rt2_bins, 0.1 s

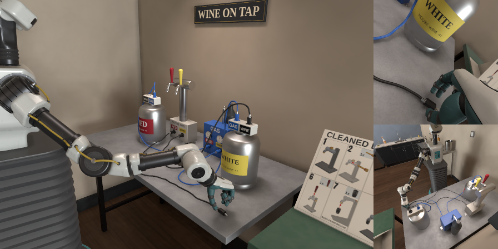R 593 -552 778, 7 -8 -99, 99 8 6, 30, tips 15 24 124, 24 70 125, 6 69 125, -10 40 66, -21 39 59. Base. Camera 47 -1201 1363, 50 81 -32, 85 -52 1

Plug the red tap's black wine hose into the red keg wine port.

0 128 128 123 129 127 129 173 128 128 128 128 128 128 128 128 128 128 128 128 128 128 128 128 128 128
